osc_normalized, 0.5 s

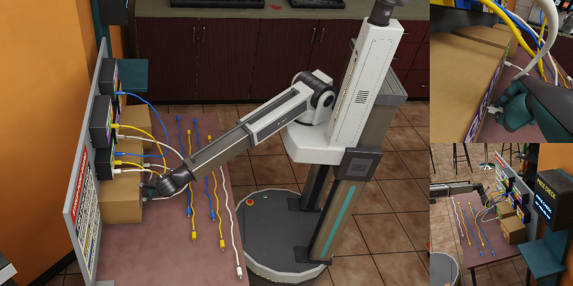R 708 302 807, 40 8 -92, 3 -100 -7, 8, tips 11 36 122, 23 54 121, 5 64 125, -8 30 70, -18 31 62. Base. Camera 466 1374 2095, -2 -75 -66, -100 -3 6

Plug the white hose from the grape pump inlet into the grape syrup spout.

[-0.054, -0.010, 0.009, -0.004, 0.009, 0.031, 0.47, 0.001, -0.026, 0.000, -0.002, 0.039, 0.001, 0.009, 0.006, -0.014, 0.001, 0.003, 0.027, -0.005, 0.005, 0.021, 0.002, 0.000, 0.000]
